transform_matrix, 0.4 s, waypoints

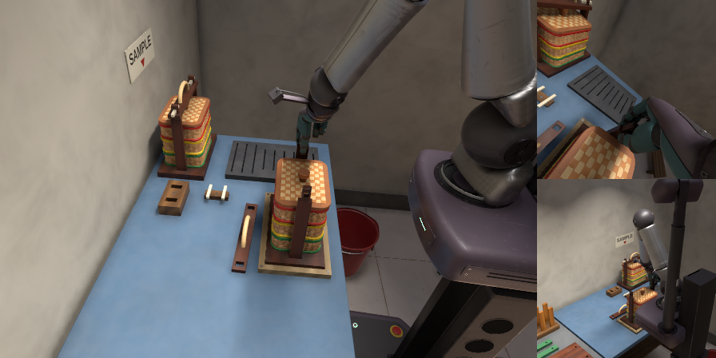R 372 -208 216, 0 5 -100, 13 -99 -5, 6, tips 15 38 125, 24 59 125, 6 59 125, -10 40 65, -21 39 59. Base. Camera 398 548 717, 6 -77 -63, -99 -13 6
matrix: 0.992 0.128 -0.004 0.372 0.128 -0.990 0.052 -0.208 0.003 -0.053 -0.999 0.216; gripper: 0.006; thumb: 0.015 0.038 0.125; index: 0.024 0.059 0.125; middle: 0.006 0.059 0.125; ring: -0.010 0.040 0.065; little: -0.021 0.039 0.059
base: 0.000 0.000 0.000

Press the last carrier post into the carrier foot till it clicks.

matrix: 0.992 0.129 -0.004 0.372 0.129 -0.990 0.053 -0.208 0.003 -0.053 -0.999 0.202; gripper: 0.000; thumb: 0.021 0.083 0.097; index: 0.019 0.037 0.114; middle: 0.005 0.038 0.112; ring: -0.010 0.040 0.061; little: -0.020 0.040 0.055
